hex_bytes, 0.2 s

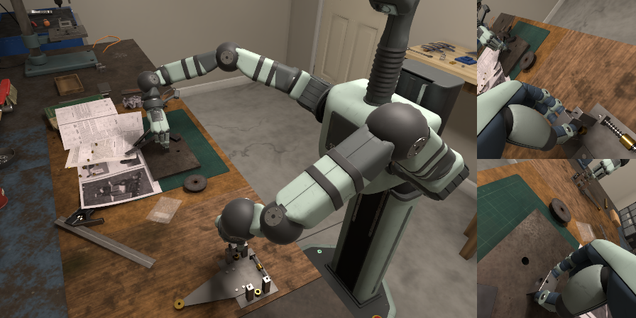R -236 603 877, 0 100 0, 34 0 -94, 11, tips 13 22 104, 13 53 105, 6 38 52, -8 36 46. L -3 588 464, 8 100 -3, 36 -5 -93, 11, tips 16 -30 105, 19 -54 104, 4 -53 102, -9 -33 55. Base. Camera 1544, 0 60 80, 100 0 0

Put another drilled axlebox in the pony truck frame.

800800800800800800FFF8008008008008008008008008008008008007F97FD83B800800800FFF800800800800800800800800800800800800800800800
